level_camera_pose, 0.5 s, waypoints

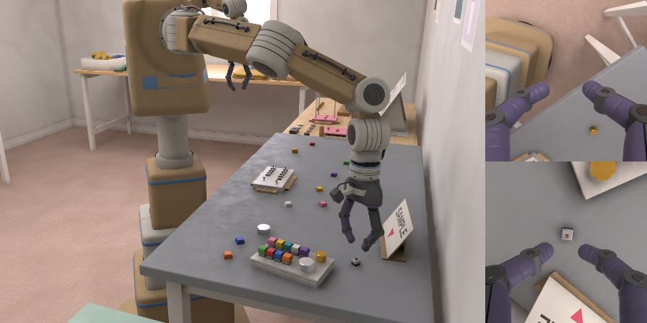R 243 476 817, 0 100 0, -52 0 85, 23, tips 0 -20 146, 0 20 147. L -17 316 1752, 0 100 1, 83 0 56, 32, tips 0 24 147, 0 -24 147. Base. Camera 1378, 0 34 94, 100 1 0
R561619454500600500448500585023t500500500i500500500 L496579688500600501583500556032t500500500i500500500 B500500500

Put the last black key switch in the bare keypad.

R561631455500600500452500588023
